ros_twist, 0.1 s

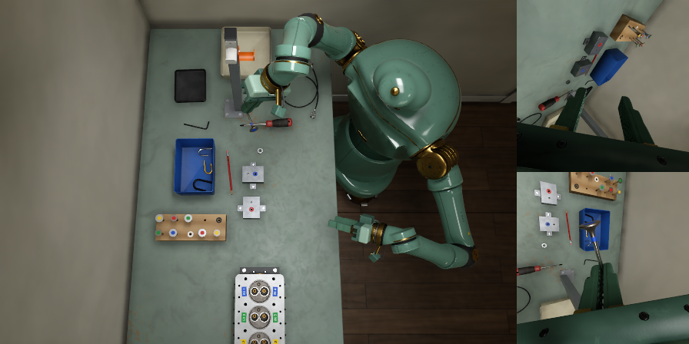R 600 -152 498, 49 -14 -86, 83 -23 51, 4. L 519 218 212, 53 -72 -44, 61 -3 79, 45. Base. Camera 801 202 1447, -13 -20 -97, -83 55 0

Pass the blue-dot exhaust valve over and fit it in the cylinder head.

right_twist: {linear: {x: -0.026, y: 0.196, z: -0.130}, angular: {x: 0.15, y: 0.31, z: -0.01}}
right_gripper: {position: 0.000}
left_twist: {linear: {x: -0.014, y: -0.041, z: 0.032}, angular: {x: 0.20, y: -0.24, z: -0.26}}
left_gripper: {position: 0.045}
cmd_vel: {linear: {x: 0.000, y: 0.000}, angular: {z: 0.00}}
